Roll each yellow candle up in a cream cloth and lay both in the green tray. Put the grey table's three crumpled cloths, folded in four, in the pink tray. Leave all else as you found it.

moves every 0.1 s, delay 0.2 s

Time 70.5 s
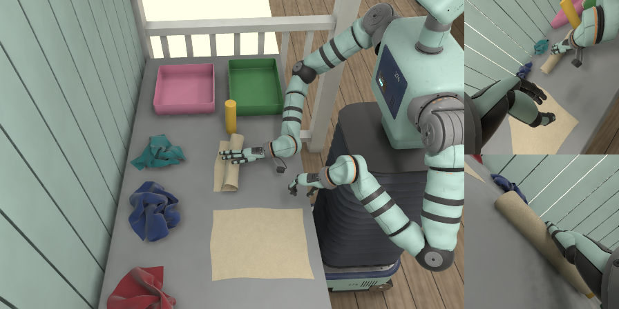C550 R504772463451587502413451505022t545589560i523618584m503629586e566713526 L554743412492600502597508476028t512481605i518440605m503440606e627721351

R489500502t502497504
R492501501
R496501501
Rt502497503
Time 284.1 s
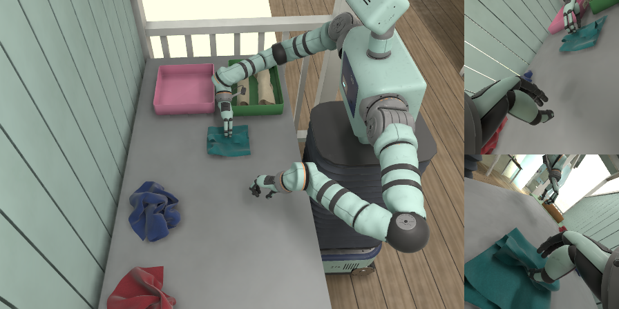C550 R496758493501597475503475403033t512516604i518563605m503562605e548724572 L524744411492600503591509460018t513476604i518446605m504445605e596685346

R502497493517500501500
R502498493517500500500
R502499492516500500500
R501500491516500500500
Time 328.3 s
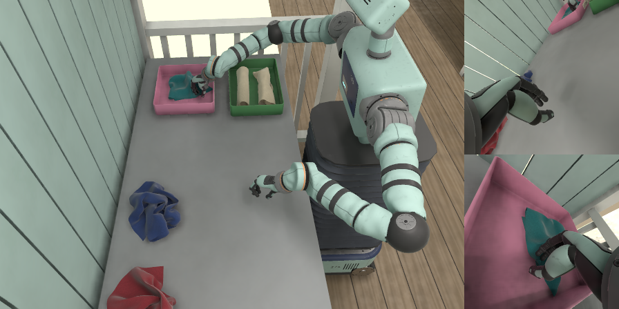C550 R463765558500600500420500560019t512523604i518555606m503555605e545707583 L524744411492600503591509460018t513476604i518446605m504445605e596685346

Rt500504500i500494500m500495500
Rt500504500i500493499m500495500
Rt500505500i500493499m500495500
Rt500505500i500494499m500495500
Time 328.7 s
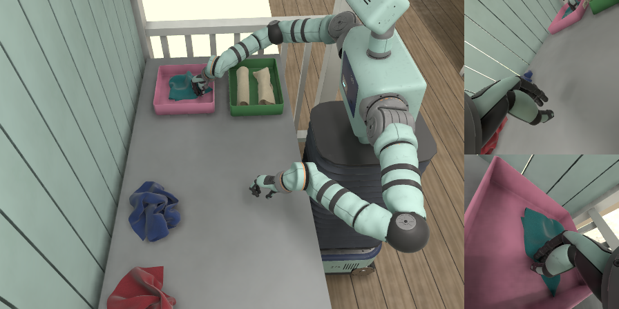C550 R463765558500600500420500560005t513529604i518546606m503548605e545707583 L524744411492600503591509460018t513476604i518446605m504445605e596685346

Rt500505500i500495499m500495500
Rt500507500m500494500
Rt501505499m500498499
Rt501511497i499492497m500496498
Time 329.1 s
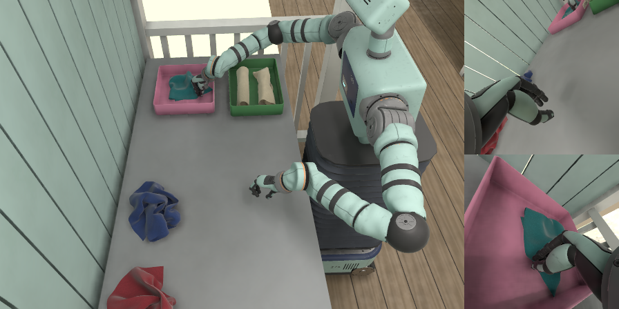C550 R463765558500600500420500560000t512531606i518542605m503543606e545707583 L524744411492600503591509460018t513476604i518446605m504445605e596685346

Rt501516495i498489496m501494497
Rt502517494m501494497
hold
hold
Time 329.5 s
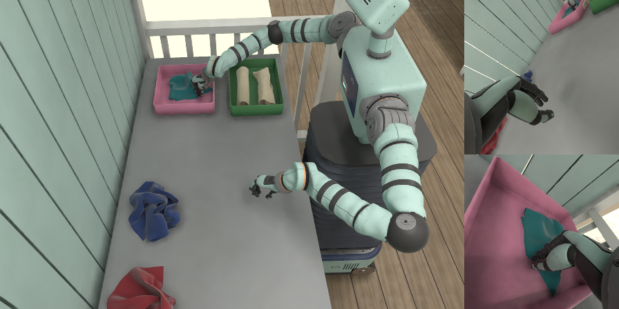C550 R463765558500600500420500560000t512532606i519541605m504542606e545707583 L524744411492600503591509460018t513476604i518446605m504445605e596685346

Rm500494497
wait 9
R501497501
R500495501
R500491501
R500488501
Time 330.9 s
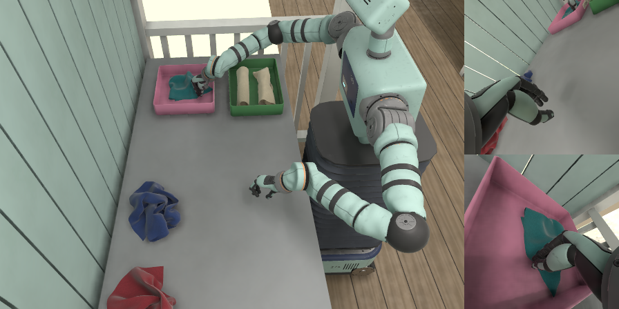C550 R463764558500600500420500560000t512533606i518541605m503542606e545707583 L524744411492600503591509460018t513476604i518446605m504445605e596685346

R499486501
R499484501
R498482502500498501500
R498480502500496501500
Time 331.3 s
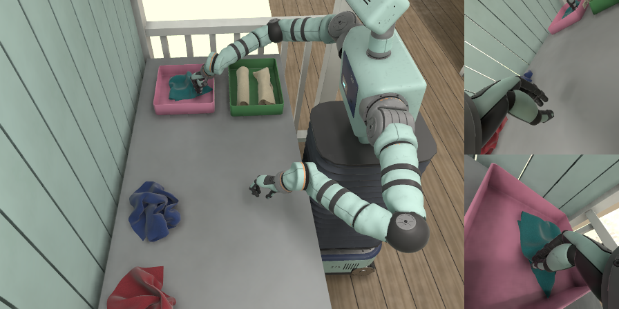C550 R462759558500600500420500560000t512533606i518541605m503542606e545705584 L524744411492600503591509460018t513476604i518446605m504445605e596685346

R498478503501494502500
R496475505501493503500
R495473505501493502500
R496471505502494502500
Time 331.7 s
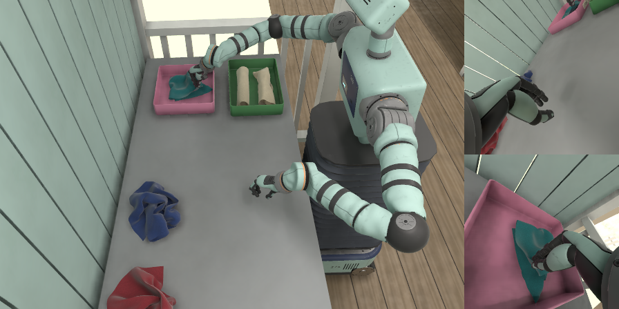C550 R461752559498600501416498555000t512533606i518541605m503542606e545702586 L524744411492600503591509460018t513476604i518446605m504445605e596685346

R496469505502494502500
R496468504501493503500e501484506
R498468503501492504500
R499468502502491504500
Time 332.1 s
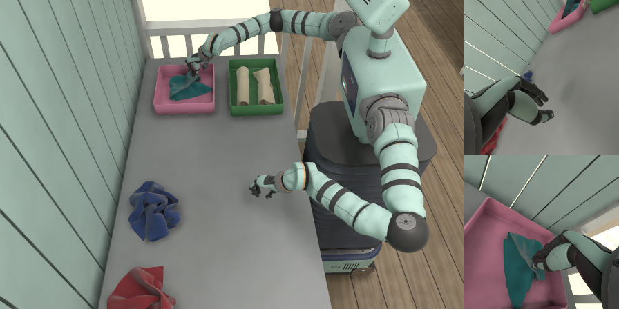C550 R458740561495600503411494546000t512533606i518541605m503541606e546696589 L524744411492600503591509460018t513476604i518446605m504445605e596685346

R499468501502490505500
R499467501502489507500
R500465500502488508500
R501465500501489507500
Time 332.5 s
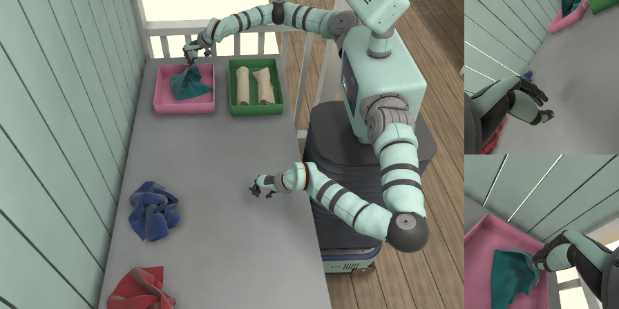C550 R457724562486599505406485531000t512533606i518541605m503541606e549689594 L524744411492600503591509460018t513476604i518446605m504445605e596685346

R501472500501491505500
R501479500501494504500
R501488500
R501495500500499501500
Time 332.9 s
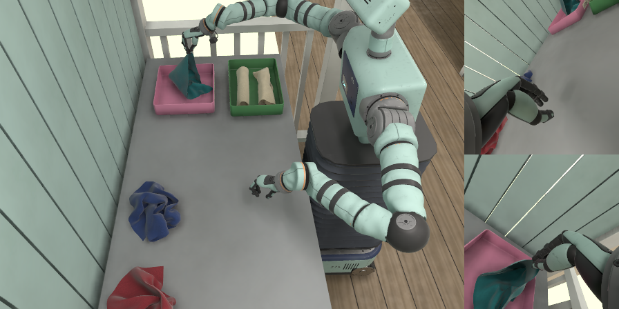C550 R456711562476597504404475516000t512533606i518541605m503541606e552684597 L524744411492600503591509460018t513476604i518446605m504445605e596685346

hold
hold
hold
hold
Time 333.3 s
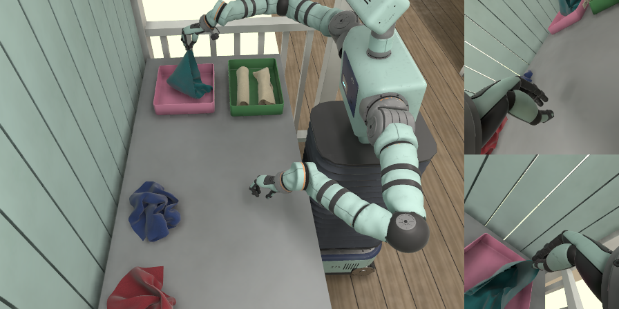C550 R456709562474597504404474514000t512533606i518541605m503541606e552684598 L524744411492600503591509460018t513476604i518446605m504445605e596685346

hold
hold
R501490500500498502500
R502480500500497504500
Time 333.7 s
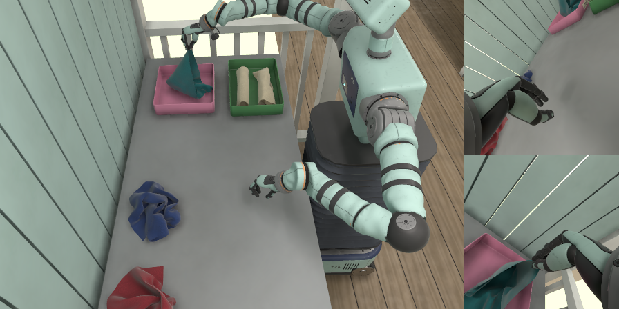C550 R456709562474597504404474514000t512533606i518541605m503541606e552684598 L524744411492600503591509460018t513476604i518446605m504445605e596685346

R503469500500495506500
R503462500501494508500
R502459499501494509500
R502459498501493509500
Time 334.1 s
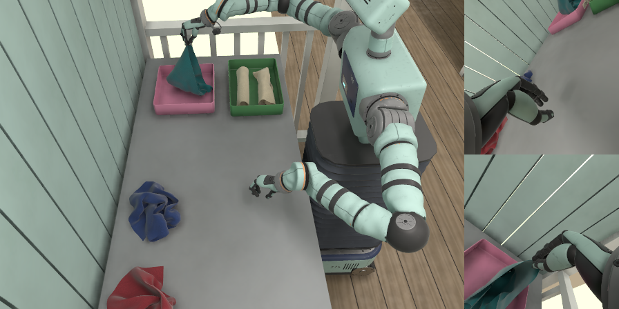C550 R456701562469595503405469510000t512533606i518541605m503541606e553682599 L524744411492600503591509460018t513476604i518446605m504445605e596685346

R502459498500493509500
R502459498500494509500e505487503
R503457497500494509500i498490496
R504455495499495509500
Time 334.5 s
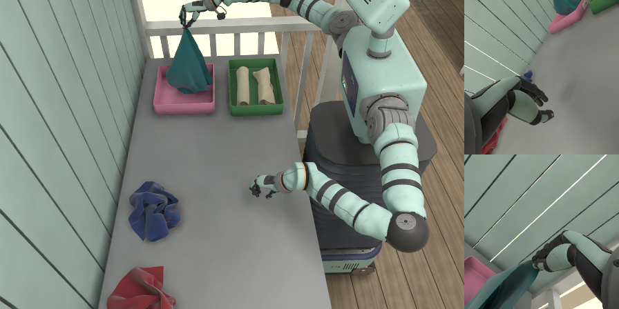C550 R456683561456590500410456500000t512533605i518541605m503541606e556677601 L524744411492600503591509460018t513476604i518446605m504445605e596685346

R505454493499495508500
R505454491499495508500
R505458488499495509500t503515495
R506464487499495509500
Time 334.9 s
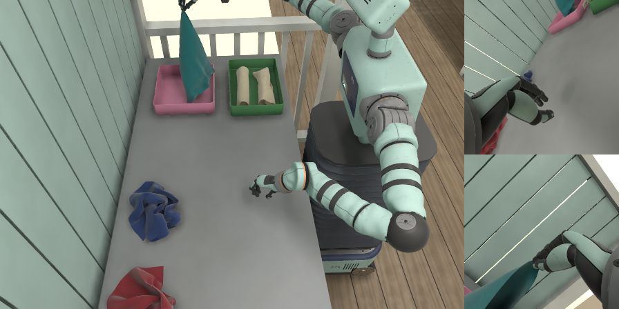C550 R457661558444583495418444493000t511533605i516540605m503541605e556670601 L524744411492600503591509460018t513476604i518446605m504445605e596685346

R507473485499495507500
R507479483499495506500
R508484477499494505500
R508488470499494503500
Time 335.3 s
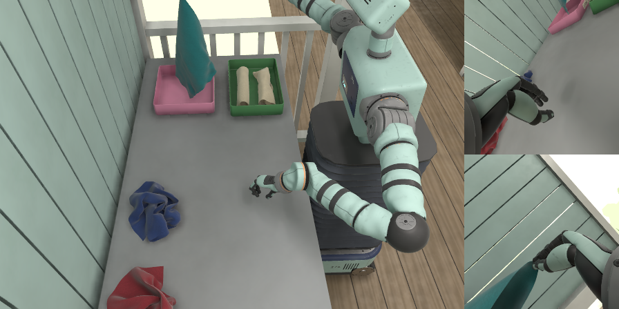C550 R459647551435575489426434487000t510532606i516539604m503540605e554667599 L524744411492600503591509460018t513476604i518446605m504445605e596685346

R509490463500494502500
R510490460500494502500
R511492459499494502500
R511495460499494502500
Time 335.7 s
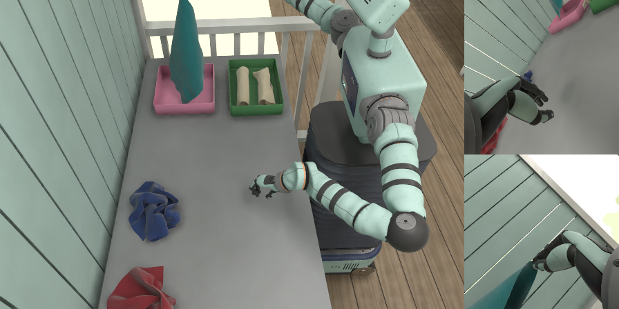C550 R463642537433572483430431481000t510532606i516539604m503540605e549667595 L524744411492600503591509460018t513476604i518446605m504445605e596685346

R511497462500494501500
R510499464500495500500
R511501464500495499500
R511503464500496498500
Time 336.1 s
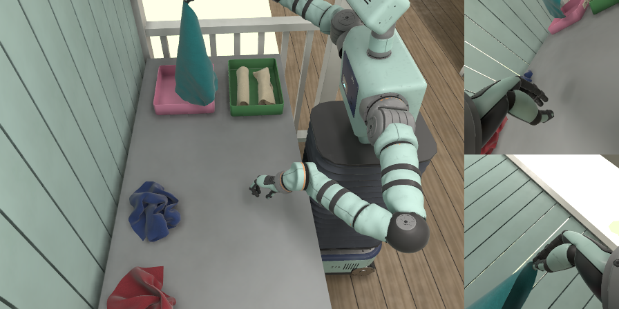C550 R467641519434571477433430476000t510532606i516539604m503540605e543666588 L524744411492600503591509460018t513476604i518446605m504445605e596685346

R511505465501496499500
R511506467501496499500
R510507471500496498500
R509508475500496498500
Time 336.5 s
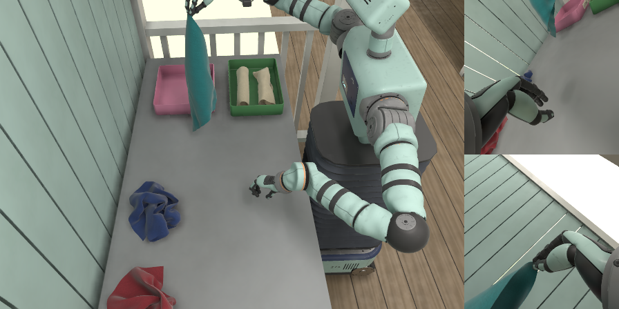C550 R472643503437573473433431471000t510532606i516539604m503540605e537666580 L524744411492600503591509460018t513476604i518446605m504445605e596685346

R507509480501497499500
R505511484501498499500
R505513488500499498500
R504516491500499498500
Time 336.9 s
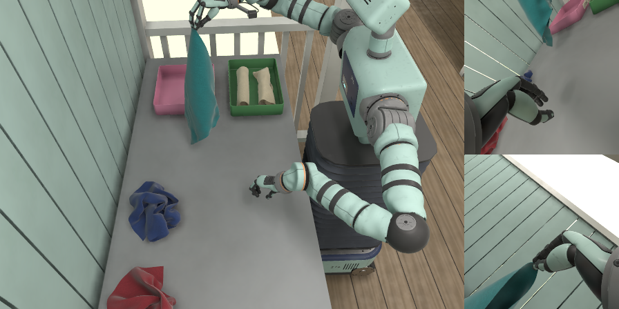C550 R475648492440575471433433467000t510532605i516539604m503541606e534667575 L524744411492600503591509460018t513476604i518446605m504445605e596685346

R503514495501500499500
R502510498501500499500
R502505500
hold
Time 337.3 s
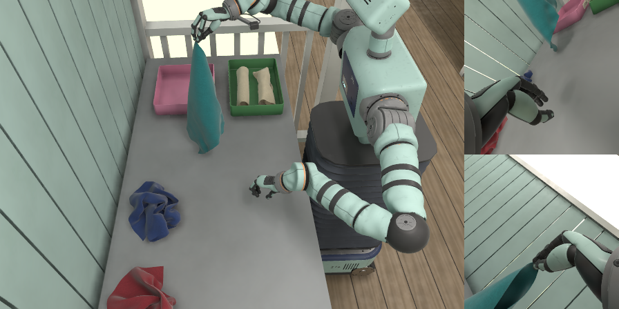C550 R476655488442576471432435466000t510535605i516536603m503540605e533669573 L524744411492600503591509460018t513476604i518446605m504445605e596685346

hold
R501498501
hold
hold
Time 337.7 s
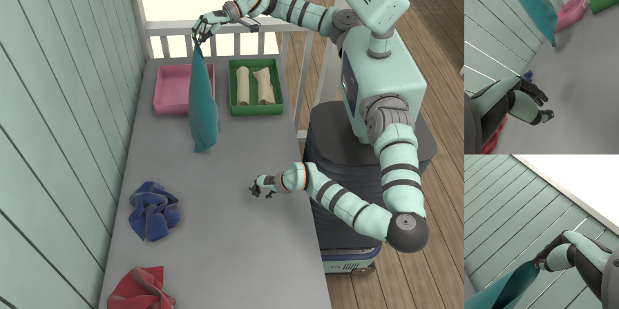C550 R476656487442577471432436466000t509535605i516536603m503540605e533670573 L524744411492600503591509460018t513476604i518446605m504445605e596685346

hold
hold
hold
hold
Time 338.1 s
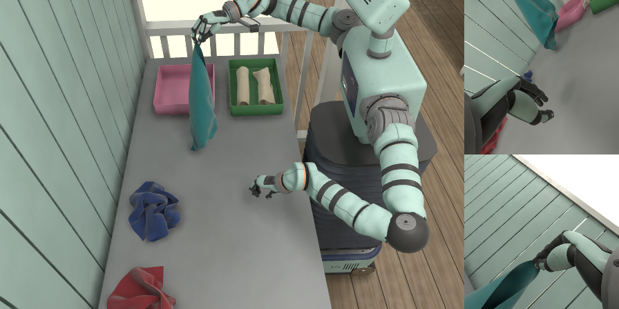C550 R476656487442577471432436466000t509535605i516536603m503540605e533670573 L524744411492600503591509460018t513476604i518446605m504445605e596685346

R502498502
hold
hold
R501499501
